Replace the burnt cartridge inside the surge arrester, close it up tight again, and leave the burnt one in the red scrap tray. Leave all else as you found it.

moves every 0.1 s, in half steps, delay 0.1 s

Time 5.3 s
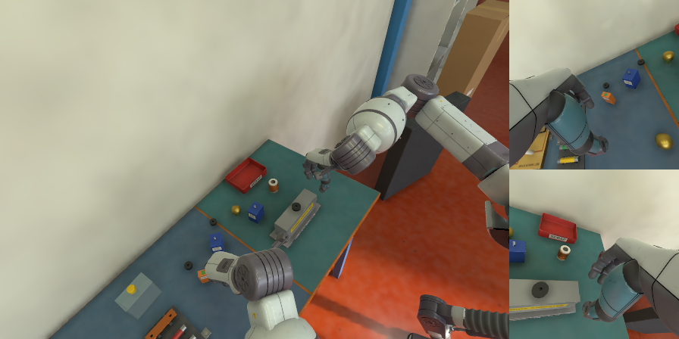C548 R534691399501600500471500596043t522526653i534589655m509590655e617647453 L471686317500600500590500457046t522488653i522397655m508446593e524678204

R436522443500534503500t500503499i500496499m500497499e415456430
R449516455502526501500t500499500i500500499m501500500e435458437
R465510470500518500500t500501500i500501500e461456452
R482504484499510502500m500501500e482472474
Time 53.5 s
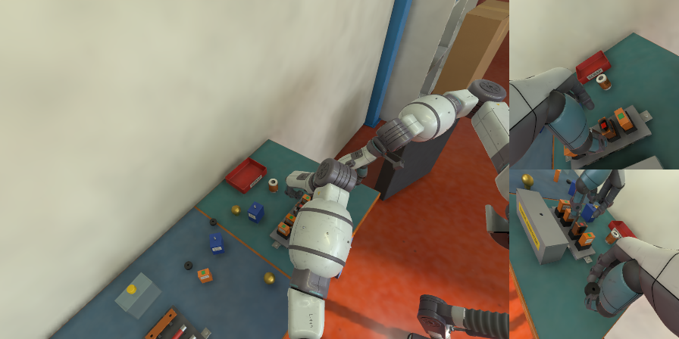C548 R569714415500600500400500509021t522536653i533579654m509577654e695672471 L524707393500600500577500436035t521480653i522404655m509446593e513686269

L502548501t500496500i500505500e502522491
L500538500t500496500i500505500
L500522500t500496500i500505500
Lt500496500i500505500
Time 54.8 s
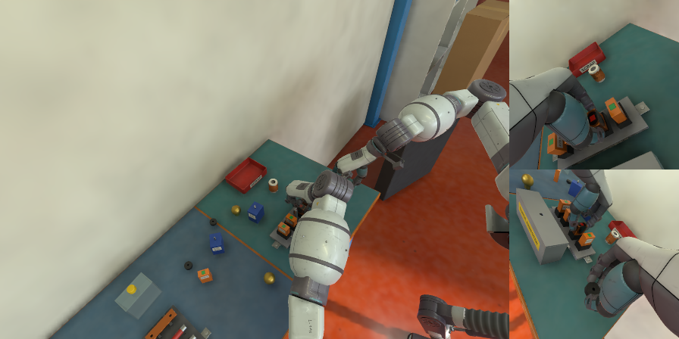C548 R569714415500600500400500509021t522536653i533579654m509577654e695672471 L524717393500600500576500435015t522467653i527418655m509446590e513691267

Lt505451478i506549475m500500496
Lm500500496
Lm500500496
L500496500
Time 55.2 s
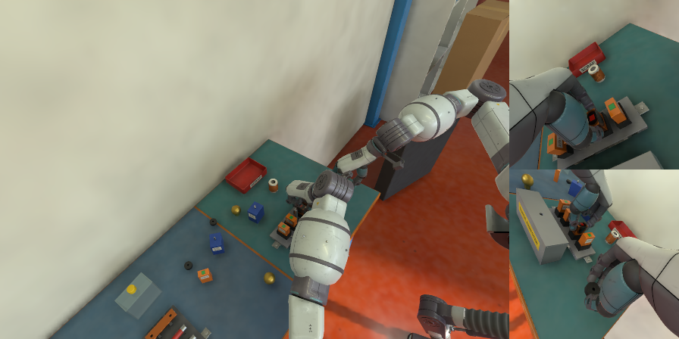C548 R569714415500600500400500509021t522536653i533579654m509577654e695672471 L524717393500600500576500435014t520466653i524417655m509446585e513691268

L500490500m500500496
L500480500
L500468500t508452478m500500497
L500452500m500499498
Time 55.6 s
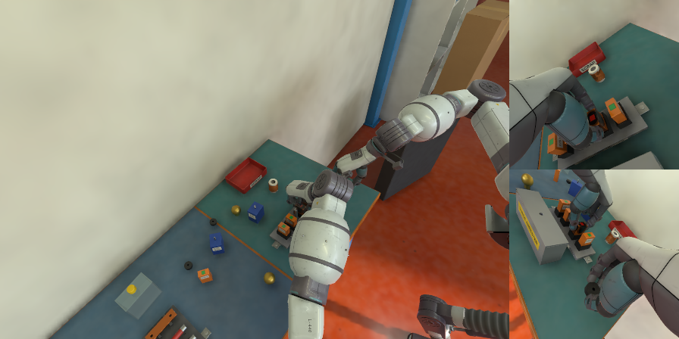C548 R569714416500600500400500509021t522536653i533579654m509577654e695672471 L524715393500600500576500435014t521466653i524417655m509446581e513690268

L500434500
L498418503m500498498e497454513
L495412506e498446516
L477424523500494500500e501452528
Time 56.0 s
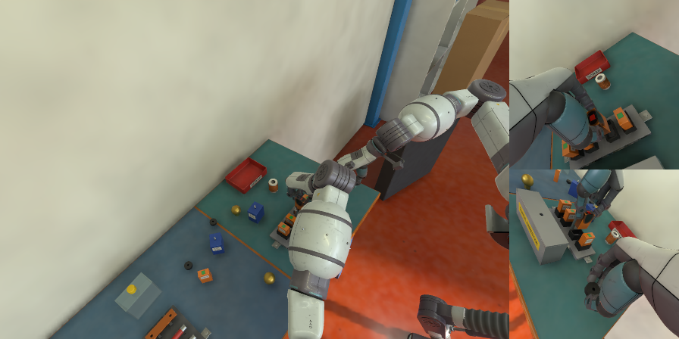C548 R569714415500600500400500509021t522536653i533579654m509577654e695672471 L524701394500600500576500435015t521466653i524417655m509444579e513681271

L453448547500488500500e507464550
L433478567498484499500e509476560
L426494577500484500500e513482568
L422500579500484500500e516486571
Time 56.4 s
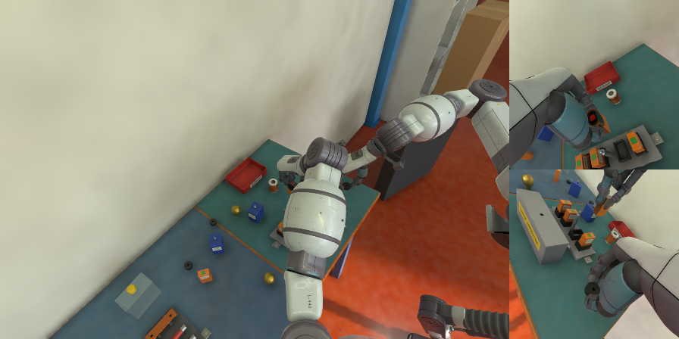C548 R569714415500600500400500509021t522536653i533579654m509577654e694672471 L514692404501600500581499442015t521466653i524417655m509444578e515675283

L422500579500482503500e521486574
L423502577500482503500e524480577
L425502578502482504500e529482578
L422502579502482504500e534482584
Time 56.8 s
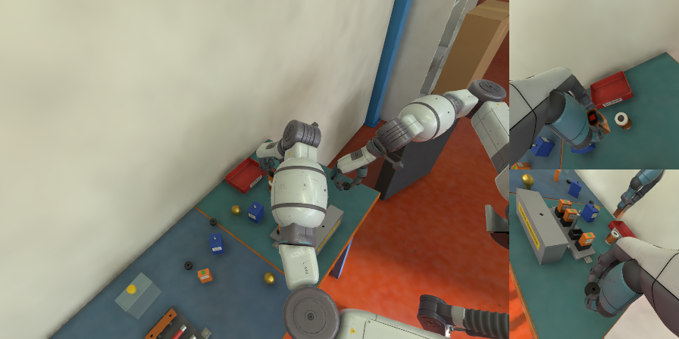C548 R569714415500600500400500509021t522536653i533579654m509577654e694672471 L498692420501600499588498452015t521466653i524417655m509444578e520671299

L422502579502482504500e541482587
L423506577500482503500e550474592
L429514576502482504500e557458597
L440532562502486504500e552460573
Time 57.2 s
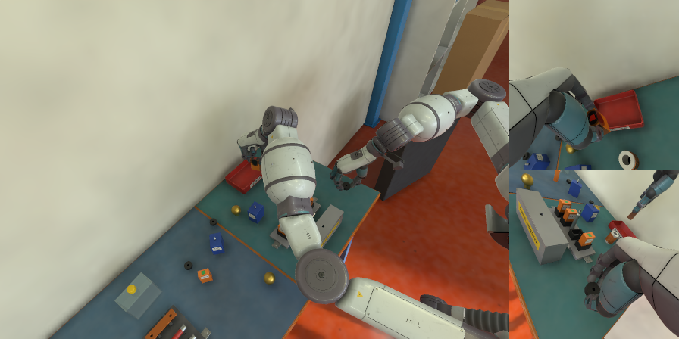C548 R569714415500600500400500509021t522536653i533579654m509577654e694672471 L482692436502600499593498464015t521466653i524417655m509444578e531664320

L461556538502492504500e530480543
L478566516502496504500e507502513
L489562504e495518494
L497536500e492512491
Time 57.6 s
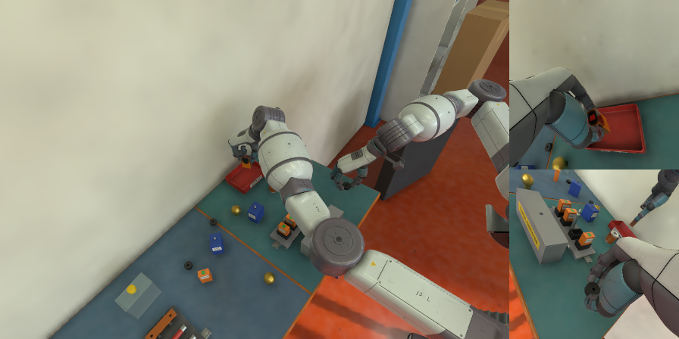C548 R569714415500600500400500509021t522536653i533579654m509577654e695672471 L475703444501600499595499469015t521466653i524417655m509444578e535663326

L501516498e494508495
Lt509452478i509550475e496504495
hold
L499500502
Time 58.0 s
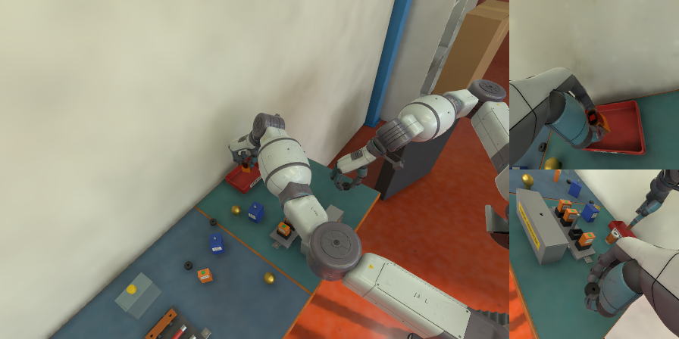C548 R569714415500600500400500509021t522536653i533579654m509577654e695672471 L475707444500600500595500469015t521466653i524417655m509444578e534664325

hold
hold
L503516500
L506534499
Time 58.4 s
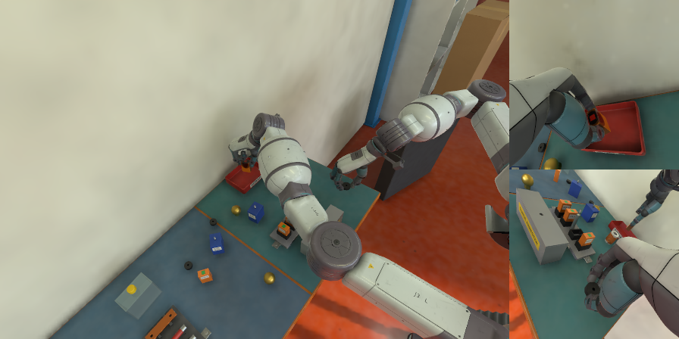C548 R569714415500600500400500509021t522536653i533579654m509577654e695672471 L475707444500600500595500469015t522466653i523417655m509444578e534664325

L506548499
L503550500e495524494
L503546500e496522495
L502534501e498516499
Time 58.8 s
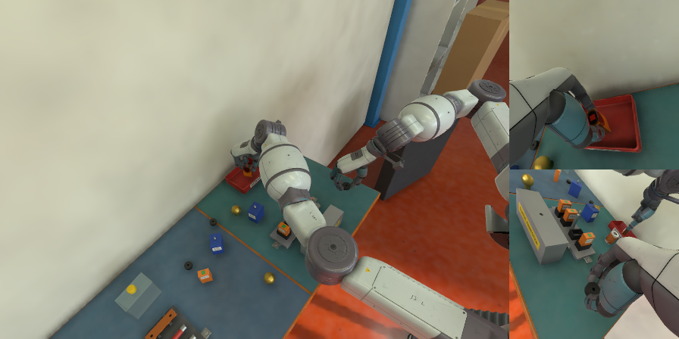C548 R569714415500600500400500509021t522536653i533579654m509577654e695672471 L475717444500600500595500469015t522466653i523417655m509444578e533670324

L502518501e500510497
Le500504500
hold
hold
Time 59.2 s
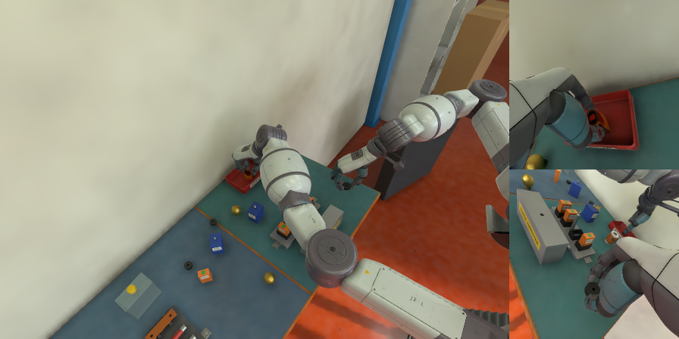C548 R569714415500600500400500509021t522536653i533579654m509577654e695672471 L476719444500600500595500469015t522466653i523417655m509444578e533670324

L500512500t506463486i507539484
L500508500t502487497i502514497
Lt500501500i501500500
Li501499500
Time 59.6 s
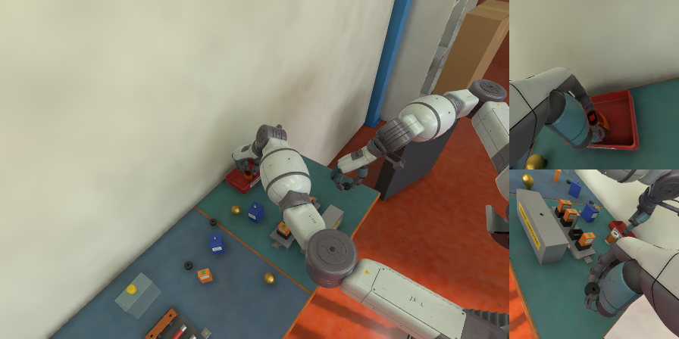C548 R569714415500600500400500509021t522536653i533579654m509577654e695672471 L476719444500600500595500469017t522467653i523416655m509444578e532670323

hold
Lt500500499i500500499
Lt500502500i499498500
L500496500t500507500i498494500m500501504
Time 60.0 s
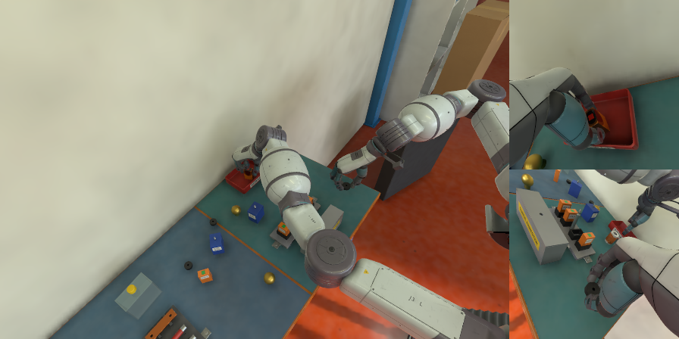C548 R569714415500600500400500509021t522536653i533579654m509577654e695672471 L476720444500600500595500469020t521469653i523414655m509444578e533671323

L499478502t500510500i498490500m500501507
L500458500t500510500i499490499m500499508
L498432493500498500500t500508500i500491499m500500507
L495418481500496500500i500496500m500500506e497452488
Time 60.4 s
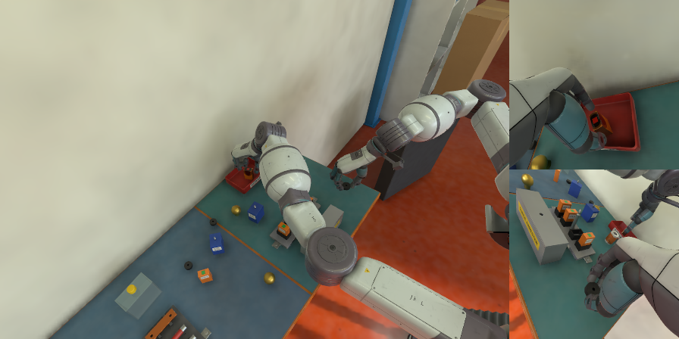C548 R569714416500600500400500509021t522536653i533579654m509577654e695672471 L476712443500600500595500469036t521480653i521403654m509444587e533667324

L485432451500492500500i500499500m500501505e477460457
L474460419500488500500m500501504e459474425
L465488398501486498500e448490407
L463496393501484498500
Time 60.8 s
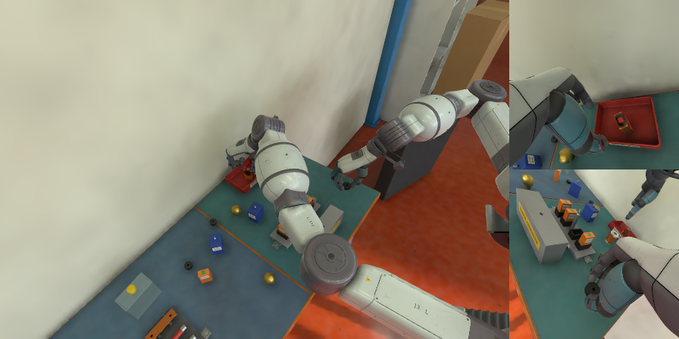C548 R569714415500600500400500509021t522536653i533579654m509577654e695672471 L471702429499600501597501477038t521482653i522402654m509446592e526661310

R500500500501500498500 L465502395498484499500
L467502396498484499500
L467500396498484499500e470500411
L466502393498484499500e474494412
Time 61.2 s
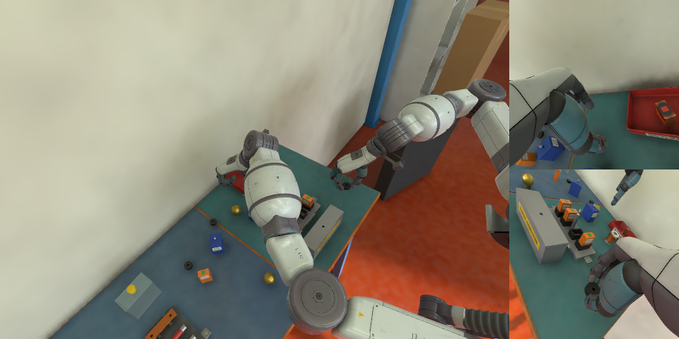C548 R569714416500600500400500509021t522536653i533579654m509577654e694672471 L464702408499600501599501488038t521483653i522402654m509446593e518662291

L466500393498484499500e479496413
L467500396500484497500e482498418
R500502500 L467502396500484497500
L467502396498486499500
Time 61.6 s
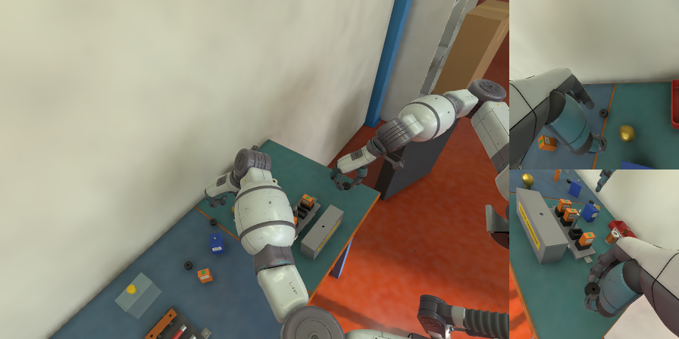C548 R569714415500600500400500509021t522536653i533579654m509577654e694672471 L457702386500600501600500499038t521483653i522402654m509446593e514661273

L467502396498486499500e491500423
L468500397498484499500
L468498397498484499500
L467502396498484499500e500502424
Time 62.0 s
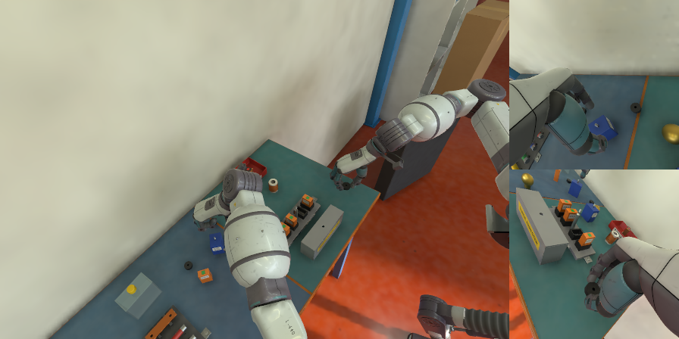C548 R569714415500600500400500509021t522536653i533579654m509577654e694672471 L450702364500600500599500510038t521483653i522402654m509446593e513662257

L465500398500484500500e503500424
L467502399500484500500e505500428
L471512410498486499500
L477526424498490499500
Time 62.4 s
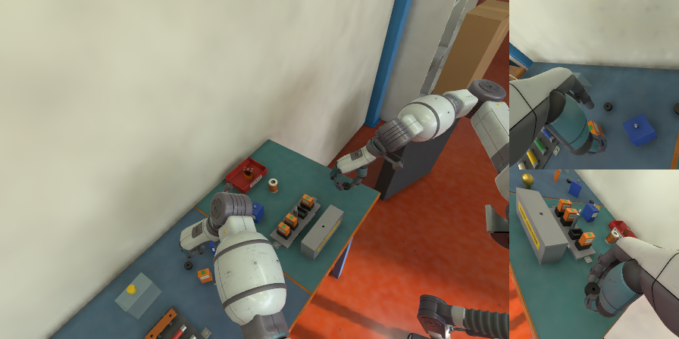C548 R569714415500600500400500509021t522536653i533579654m509577654e694672471 L444703343500600501598500521038t521483653i522402654m509446593e513663242

L487536457498494499500
L494536485
L499524502
hold
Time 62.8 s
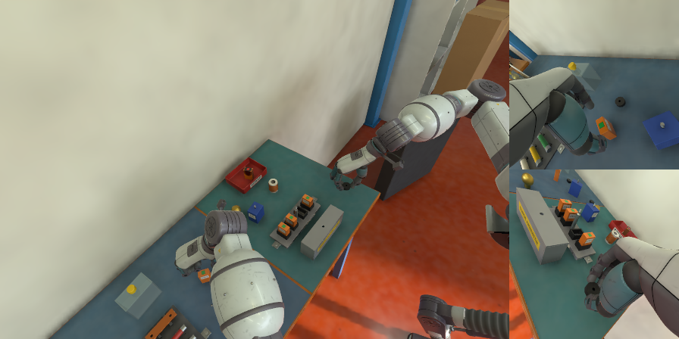C548 R569714416500600500400500509021t522536653i533579654m509577654e694672471 L442710338501600500597499524038t521483653i522402654m509446593e514667238

hold
hold
L500512497t500498500i500502500
L498526496t500495500i500505500
